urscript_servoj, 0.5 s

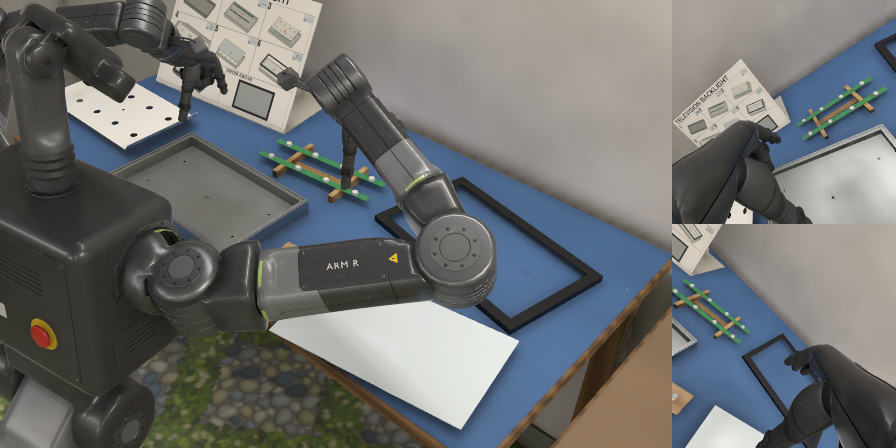R joints 116 62 -79 123 -100 90 -120, 446 -235 250, 0 0 -100, 100 0 0, 96, tips 15 -12 123, 21 106 124, 4 106 125, -13 107 122, -28 104 102. L joints 112 44 -81 116 73 -91 71, 487 141 229, 0 0 -100, -100 0 0, 72, tips 15 12 123, 16 -105 124, 6 -43 74, -10 -40 69, -21 -38 62. Torso joints 213. Base. Camera -464 -760 971, 66 42 -63, 54 -84 0
servoj([2.0238, 1.0797, -1.3836, 2.1484, -1.7409, 1.5748, -2.0865]) # right
rq_move(0) # right
set_thumb([0.015, -0.012, 0.123]) # right
set_index([0.021, 0.106, 0.124]) # right
set_middle([0.004, 0.106, 0.125]) # right
set_ring([-0.013, 0.107, 0.122]) # right
set_little([-0.028, 0.104, 0.102]) # right
servoj([1.9528, 0.7657, -1.4199, 2.0215, 1.2723, -1.5834, 1.2333]) # left
rq_move(65) # left
set_thumb([0.015, 0.012, 0.123]) # left
set_index([0.016, -0.105, 0.124]) # left
set_middle([0.006, -0.043, 0.074]) # left
set_ring([-0.010, -0.040, 0.069]) # left
set_little([-0.021, -0.038, 0.062]) # left
set_torso([0.213])
set_base([0.000, 0.000, 0.0000])

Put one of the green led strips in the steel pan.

rq_move(65) # right
set_index([0.016, 0.106, 0.124]) # right
set_middle([0.006, 0.043, 0.078]) # right
set_ring([-0.010, 0.039, 0.070]) # right
set_little([-0.022, 0.038, 0.062]) # right
set_index([0.016, -0.106, 0.124]) # left
set_ring([-0.010, -0.040, 0.066]) # left
set_little([-0.021, -0.038, 0.060]) # left
